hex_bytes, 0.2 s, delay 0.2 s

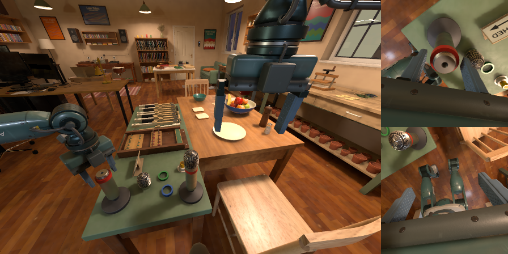R 115 129 213, 0 100 0, 100 0 -6, 110. L -286 352 269, 0 100 1, 55 -1 84, 59. Base. Camera 505, 0 53 85, 100 0 0

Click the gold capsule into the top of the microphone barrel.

8008008008008008000007E88226CD8018017C7778800800800
